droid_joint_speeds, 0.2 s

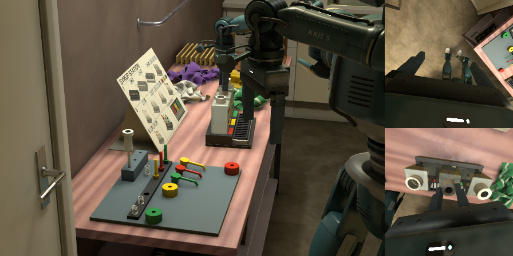R joints 88 115 -103 72 -84 76 -37, 133 -735 179, 0 0 -100, -13 -99 0, 31. L joints 126 43 -103 98 117 -98 53, 436 202 438, 0 0 -100, 0 -100 0, 110. Torso joints 462. Base. Camera 909 1178 884, -30 -87 -39, -95 33 0

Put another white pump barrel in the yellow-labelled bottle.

[-0.01, 0.01, 0.01, 0.01, 0.00, -0.01, 0.05, 0.62, 0.00, 0.00, 0.00, 0.00, 0.00, 0.00, 0.00, 0.00, 0.000, 0.000, 0.000, 0.00]
